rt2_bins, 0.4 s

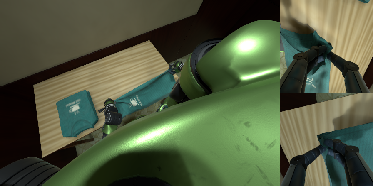R 365 -535 142, 41 -2 -91, -91 6 -41, 0, tips 0 -8 144, 12 4 146, -12 5 146. L 363 57 142, 41 -2 -91, 91 -7 41, 0, tips 0 4 146, 12 -7 148, -12 -9 147. Base. Camera 81 -30 865, 31 -19 -93, -52 -85 0

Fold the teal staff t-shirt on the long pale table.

0 128 128 128 128 128 128 255 128 128 128 128 128 128 128 128 128 128 128 128 128 128 128 255 128 128 128 128 128 128 128 128 128 200 128 128
